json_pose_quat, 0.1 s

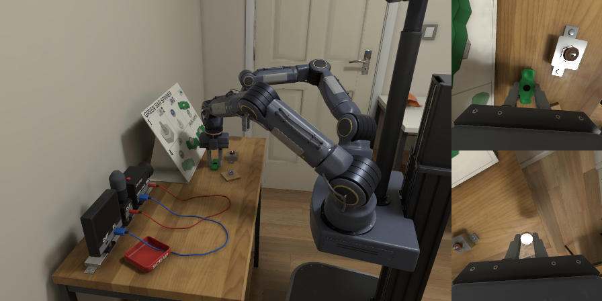R 524 -312 67, 1 0 -100, -14 -99 0, 25. L 566 -29 19, 0 0 -100, -96 -27 0, 30. Base. Camera 118 1050 631, 32 -84 -43, -94 -34 -1
{"right": {"position": [0.524, -0.312, 0.067], "rotation": [0.002, -0.998, 0.069, -0.002], "gripper": 0.025}, "left": {"position": [0.566, -0.029, 0.019], "rotation": [0.002, 0.796, -0.605, 0.000], "gripper": 0.030}, "base": [0.000, 0.000, 0.000]}

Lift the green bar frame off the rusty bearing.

{"right": {"position": [0.524, -0.311, 0.068], "gripper": 0.000}, "left": {"position": [0.566, -0.029, 0.016], "rotation": [0.000, 0.797, -0.605, 0.002], "gripper": 0.042}}
